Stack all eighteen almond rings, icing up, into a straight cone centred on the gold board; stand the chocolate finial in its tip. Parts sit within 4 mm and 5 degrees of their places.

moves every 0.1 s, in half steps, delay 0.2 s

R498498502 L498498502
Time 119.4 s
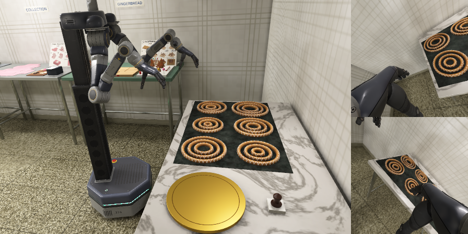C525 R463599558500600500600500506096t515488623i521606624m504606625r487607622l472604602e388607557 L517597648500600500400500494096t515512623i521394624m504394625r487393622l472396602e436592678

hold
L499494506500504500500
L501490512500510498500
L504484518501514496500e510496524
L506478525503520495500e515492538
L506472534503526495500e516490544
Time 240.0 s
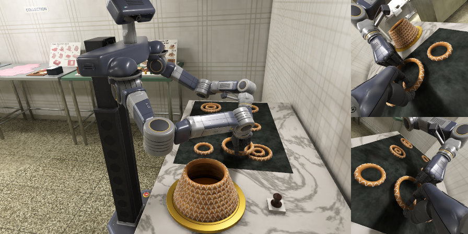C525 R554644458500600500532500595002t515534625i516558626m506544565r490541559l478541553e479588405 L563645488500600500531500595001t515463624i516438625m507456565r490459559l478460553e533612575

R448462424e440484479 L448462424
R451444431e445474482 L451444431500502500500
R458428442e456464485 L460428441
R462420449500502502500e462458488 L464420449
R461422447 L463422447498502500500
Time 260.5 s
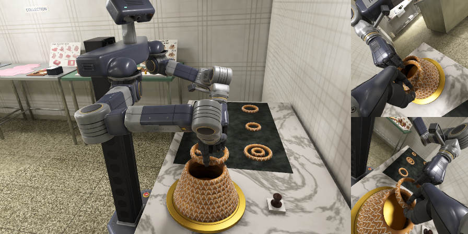C525 R515613402501600501527499596002t515535624i516559626m507545565r490542558l478541553e439570396 L523613430500600501528499596002t515466624i516442626m507456565r490459558l479459553e530584531

R485498471 L487500470
R493500487 L493500487
R497500497498502500500
hold
R498496502500500500500
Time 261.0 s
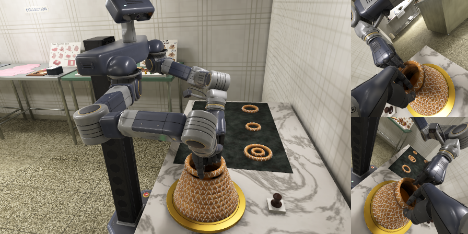C525 R511613391500600500528500596002t515535624i516559626m507545565r490542558l478541553e438570396 L519613419500600500528500596002t515466624i516442626m507456565r490459558l479459553e521579519

L498498502500502500500
hold
hold
hold
hold
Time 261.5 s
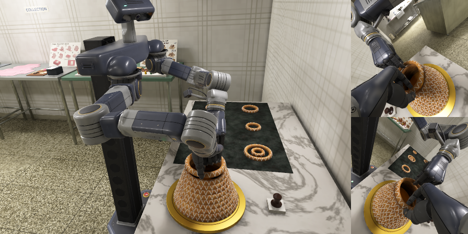C525 R511613391500600500529500596002t515535624i516559626m507545565r490542558l478541553e438570396 L519613419500600500529500596002t515466624i516442626m507456565r490459558l479459553e520579518

R497498505 L499498506
R497498507 L500498510
R499498506
R499498504
L499500504
hold
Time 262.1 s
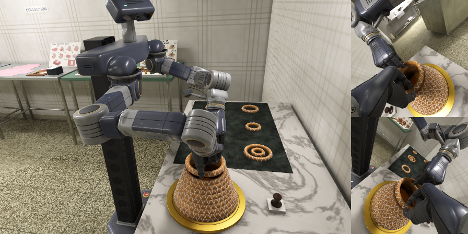C525 R511613392500600500529500596002t515535624i516559626m507545565r490542558l478541553e438570396 L519613420500600500529500596002t515466624i516442626m507456565r490459558l479459553e521579519

hold
R498508500 L498508502
R498518500 L498518502
R498518500 L498518502
R498510500 L498512502
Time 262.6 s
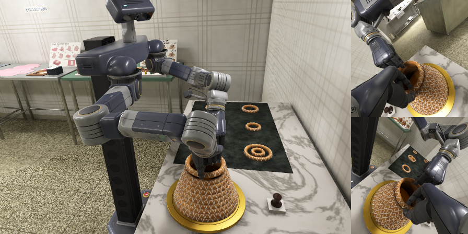C525 R511614392500600500529500596002t515535624i516559626m507545565r490542558l478541553e438571396 L519614420500600500529500596002t515466624i516442626m507456565r490459558l479459553e521579519

R498504500
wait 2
Rt500504499i500493498 Lt501496499i501507498
R498498502t500501499i500497499 Lt500498500i500502500
R498496502t500499500i500501500 L499498504t500501500i500499500
R498494502t500498500i500502500 Lt500502500i500498500
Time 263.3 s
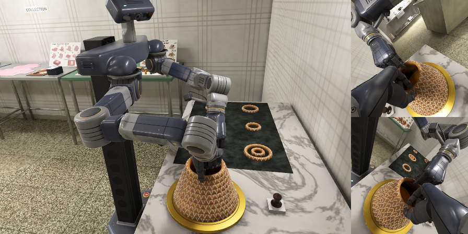C525 R511617391500600500529500596002t515535624i516559626m507545565r490542558l478541553e438573396 L519617419500600500529500596002t515466624i516442626m507456565r490459558l479459553e521581519

R498490502t500497500i500503500 L497492503t500504500i500497500
R498482502t500495500i500504500 L497482503t500505500i499496500
R497470505t500495500i500506499m500500502r500499502l500499502 L497470503i499493499m500501503r500500502l500500502
R499462506m499501504r500499505l500498503e506478499 L499462506i499495499m500502504r500500504l500500503e495488495
R512458516i500502499m499499506l500499502 L510458516m500502504l500500503e507478505
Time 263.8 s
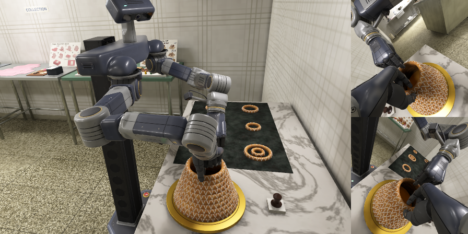C525 R511615391500600500529500596007t515531624i516563626m507545565r490542558l478541553e438572396 L519615419500600500529500596008t515470624i516439626m507456565r490459558l479459553e521580519

R527460531500498500500i499500500r500499504l500500502 L526460531500498500500i500499500m500501503r499500503
R551472554m500500502r500500502 L549472552500496500500m500500502r500500502l500500502
R569486570500498500500m500500502r500500502l500500502e553494498 L565484569m500500502r500500502
R579494578500496500500m500500502e564492502 L573494578500496500500m500500502r500500502
R577498579500494500500m500500502l501500502e571494504 L573498578500496500500m500499502l500501501
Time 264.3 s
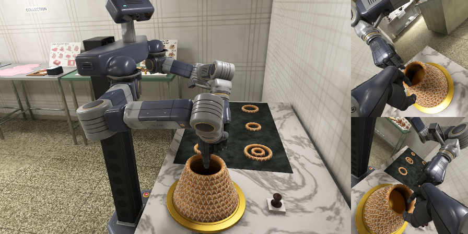C525 R515606396500600500528500596012t515528624i515567625m506544571r490540564l478540556e443567395 L523606424500600500528500596011t515472624i515433625m507458570r490459563l478459557e526577524

R575500577m500500502l501499502 L571502576500496500500r500501501
R575506575500496498500l501500501 L570506574500496500500r500501501
R572522574500494498500e575512516 L568522573502494500500m499499501l501500501e523516556
R572534572500494498500e574514520 L567534569502494500500e517520558
R569550568500496498500e573524522 L562548566500496500500m500499501l501501501
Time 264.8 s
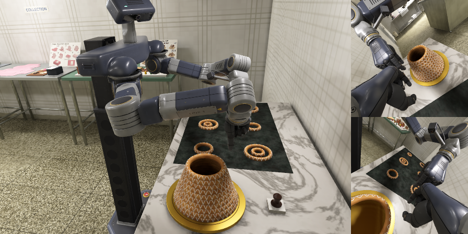C525 R539606418500600500524500597012t515528624i515567625m506543574r490540566l479539559e462566397 L546606446500600499524500597012t515472624i515433625m507457573r490460565l478460559e537582541

R564560563500496498500e567528524 L557562561500496500500
R557568559500496498500e562532529 L554570555500496500500
R554572555500496500500e563540535 L551574554500496500500
R554574555500496500500e565536541 L551572554500496500500
R554574555500496498500 L552574556500496500500
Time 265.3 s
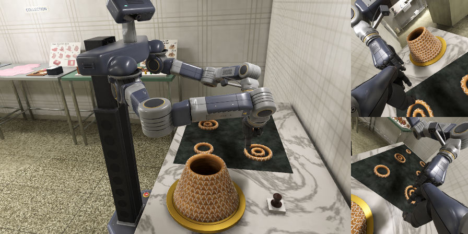C525 R558620436500600500519500598012t515528624i515567625m506543574r490541566l479539559e481572403 L563621463500600500519500598012t515472624i515433625m507456574r490460566l479461560e540591555

R554570555 L552570556500496500500
R554562555500498498500 L549562554
R546548547500498498500 L543548546502498500500
R533534536 L533534536
R519518522 L519518522500498498500
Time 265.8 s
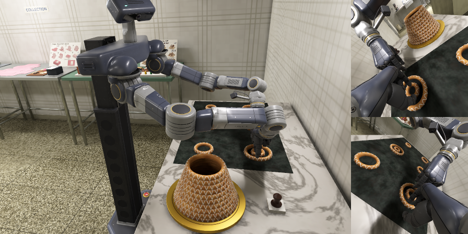C525 R574640451499600500516500599012t515528624i515567625m506543574r490541566l479539559e497582416 L578640477500600500516500599012t515472624i515433625m507456574r490460566l479461560e538599563

R509506512 L507508513
R501500506
hold
hold
hold
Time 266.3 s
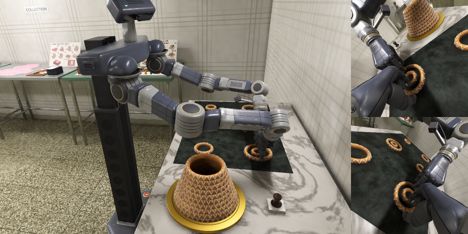C525 R579646456500600500515500599012t515528624i515567625m506543574r490541566l479539559e503585423 L583646483500600500515500599012t515472624i515433625m507456574r490460566l479461560e538600564

hold
R496498501 L498498500
hold
L496498501
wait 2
R496512501t500503500i500496500 L498512502t500497500i500504500
R496526501t500504500i501495500 L498526500
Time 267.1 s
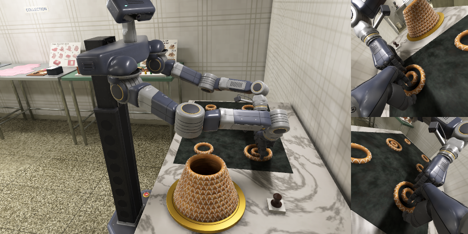C525 R579646456500600500515500599012t515528624i515567625m506543574r490541566l479539559e503585423 L583646482500600500515500599012t515472624i515433625m507456574r490460566l479461560e538600564

R497526503i501495500e511508512 L496528501t500497500i500505500
R498518502t500503500i501495500 L497518503t500497500i500505500
R498508500t500503500i500495500 L498508502i501505500
Rt500503500i500495500 Lt500497500i501505500
Rt499503500i500494500 Lt500497501i501506500
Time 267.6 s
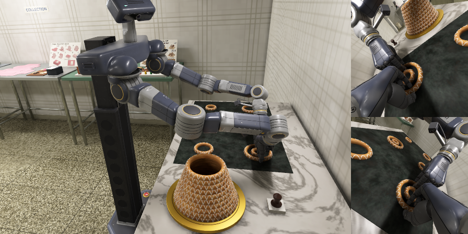C525 R579651456500600500515500599005t515532624i516561625m506544574r490541566l479539559e503587424 L583651482500600500515500599006t515469624i515439625m507456574r490460566l479461560e537602563

Rt500499500i500498499 Lt500497501i500501500
R498504498t500503499i501494498m500500499 Lt500499500i500504499
Rt501506498i501492497m500500497r500500497l500500497 Lt500495498i501508497m500500498r500500499l500499498
Li501509497m500500497r500500497l500500497
Rm500500497r500500497 Lt501493498i502510497m500500497l501500497
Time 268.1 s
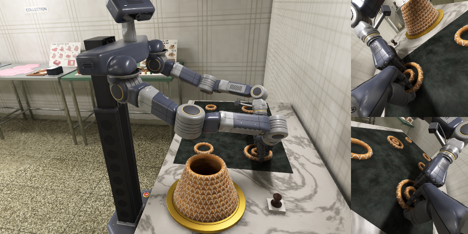C525 R579651456500600501515499599003t515533624i516559626m506544574r490541566l479539559e503587424 L583651482500600499515500599003t515466625i516441626m507456574r490460566l479461560e537602563

Rm500500497r499500497l500500498 Lm500500497r500500497l501500497
Rm500500497l500500498 Lt500493498m500500497r500500497
Rm500500497r500500497l500501498 L497504505m500500497r500500497l500500498
hold
Rm500500497r500501498l500501498 Lm500500497r500499498l500499498
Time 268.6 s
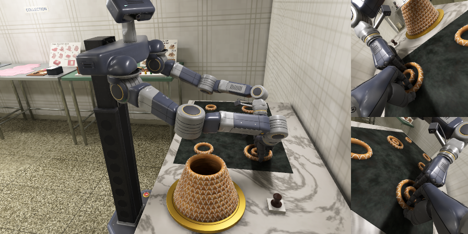C525 R579651457500600501515499599002t515534624i516558626m506544569r490540561l479540555e503587424 L583651482500600499515501599002t515466624i516442626m507456570r490460562l479461555e537602563

R498500498 L497500505
R498496498 L497496505
R498486498 L499488504r499499499
R495478497 L497478503
R490472490 L489472496
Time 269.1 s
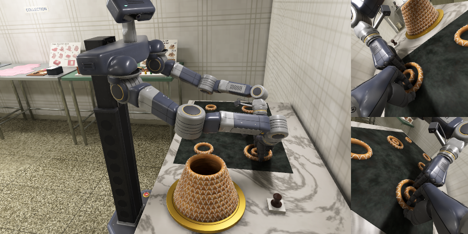C525 R579650456500600500515500599002t515534624i516558626m506544566r490541558l478541553e503587424 L583651482500600500515500599002t515465624i516442626m507456566r490459559l479460553e537602563

R480472482 L481472488e507486496
R461480466 L464480469500502500500
R443488449500502500500e452494449 L448488452
R432490436500504500500 L433492441500504500500
R427486431500504500500 L428488434500504500500
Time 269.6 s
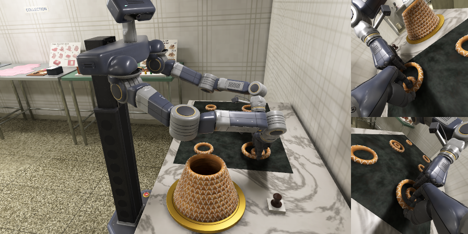C525 R574645451500600500515500599002t515534624i516558626m506544566r490541558l478541553e499585418 L578645477500600500515500599001t515465624i516442626m507456566r490459558l479460553e538600563

R425474433500504500500 L430474436500504500500
R430458438500504502500e435480459 L435458441500504500500
R438438444498504502500e441466466 L443438449500504500500
R446426453498504500500e449464473 L449426456500506500500
R451418458500504500500e452460478 L454418461
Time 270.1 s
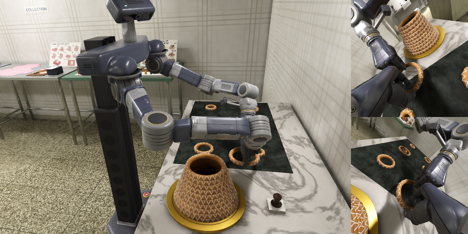C525 R557640435501600501519499598002t515535624i516558626m506544566r490541558l478541553e479583404 L562640461500600500518500598001t515465624i516442626m507456566r490459558l479460553e536600555

R454414459500504502500e457456483 L457416463500504500500
R451416456498504502500 L454418459500504500500e500444457
R446424453498504500500 L449424456500504500500e493446452
R436440445500504500500 L443438447500504500500e483454444
R429458438500506502500 L435458441500504500500
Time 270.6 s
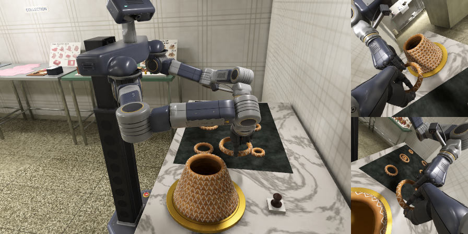C525 R542617422500600500523500597001t515535624i516559626m506544566r490541558l478541553e465571398 L548617447500600500523500597001t515465624i516442626m507456566r490459558l479460553e537588545

R425476433 L430476436500506500500
R425488431500504500500 L428490434
R425498433500504500500e444504498 L428496436500504500500
R428500436498504500500e451498501 L431500440
R439500448e462498503 L442502452
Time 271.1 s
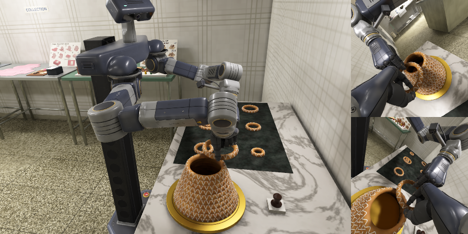C525 R523609404501600501527499596001t515535624i516559626m506544566r490541558l478541553e448568395 L530609429500600500527500596001t515465624i516442626m507456566r490459558l479460553e530580529

R454500461498502502500e480502501 L457500465498502500500
R472498476e488498503 L475498481
R485500489 L486500493
R493498497
Rr500501500 L498494502
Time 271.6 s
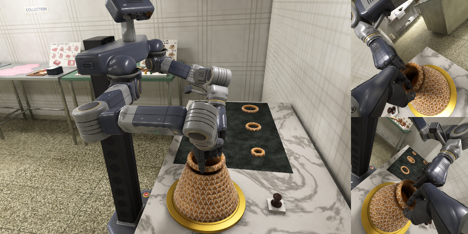C525 R511610393500600500528500596001t515535624i516559626m506544566r490541558l478541553e438568396 L519610418500600500528500596001t515465624i516441626m507456566r490459558l479460553e520577518

hold
hold
R498508500 L497508503
R498518498 L497518503
R498516500 L497518505
